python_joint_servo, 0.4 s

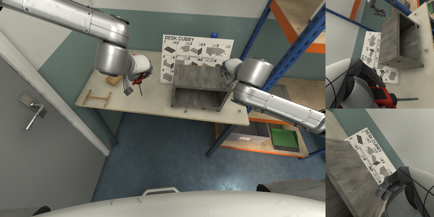R joints 22 61 -40 128 13 -77 54, 592 -342 1076, 19 -25 -95, 98 7 18, 46, tips 13 20 134, 24 82 135, 6 82 135, -11 82 132. L joints 104 46 -106 115 -135 46 -131, 595 52 1124, 40 26 -88, -53 85 1, 36, tips 14 -24 134, 26 -76 136, 7 -75 135, -11 -74 131. Torso joints 887. Base. Head -5 56. Camera 127 -8 1573, 55 -5 -83, -9 -100 0
right.servo_j([0.386, 1.071, -0.700, 2.238, 0.226, -1.348, 0.949])
right.gripper.move(0.046)
right.move_thumb(0.013, 0.020, 0.134)
right.move_index(0.024, 0.082, 0.135)
right.move_middle(0.006, 0.082, 0.135)
right.move_ring(-0.011, 0.082, 0.132)
left.servo_j([1.818, 0.804, -1.848, 2.000, -2.361, 0.809, -2.280])
left.gripper.move(0.036)
left.move_thumb(0.014, -0.024, 0.134)
left.move_index(0.026, -0.076, 0.136)
left.move_middle(0.007, -0.075, 0.135)
left.move_ring(-0.011, -0.074, 0.131)
torso.move(0.887)
base.move(0.000, 0.000, 0.000)
head.move(-0.089, 0.976)

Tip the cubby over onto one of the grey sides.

right.servo_j([0.251, 1.089, -0.824, 2.296, -0.144, -1.224, 0.864])
right.move_thumb(0.014, 0.020, 0.134)
right.move_ring(-0.011, 0.083, 0.132)
left.servo_j([1.900, 0.951, -1.890, 1.989, -2.216, 0.918, -2.270])
left.gripper.move(0.020)
left.move_thumb(0.022, -0.074, 0.110)
left.move_index(0.021, -0.046, 0.125)
left.move_middle(0.006, -0.062, 0.130)
left.move_ring(-0.011, -0.066, 0.129)
